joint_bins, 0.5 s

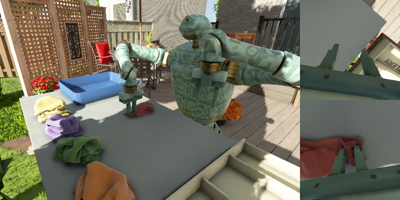R joints 126 19 -114 94 -97 85 -46, 542 -69 816, -3 0 -100, 100 1 -3, 19. L joints 135 65 -90 120 160 -131 127, 444 288 972, 0 0 -100, -35 94 0, 50. Torso joints 152. Base. Camera 975 620 1232, -58 -72 -39, -78 62 1

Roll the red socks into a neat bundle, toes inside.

129 129 128 134 127 128 133 17 128 128 128 128 128 128 128 116 128 128 128 128
